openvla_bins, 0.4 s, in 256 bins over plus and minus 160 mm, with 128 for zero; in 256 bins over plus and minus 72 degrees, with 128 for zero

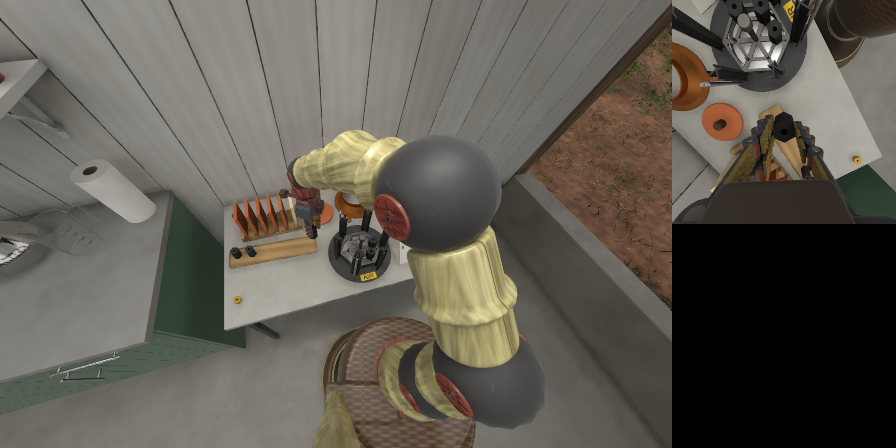R -86 17 813, -1 54 84, -28 81 -52, 31. Base. Camera 923, 0 -54 -84

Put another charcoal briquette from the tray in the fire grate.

200 120 114 128 128 127 50 128 128 128
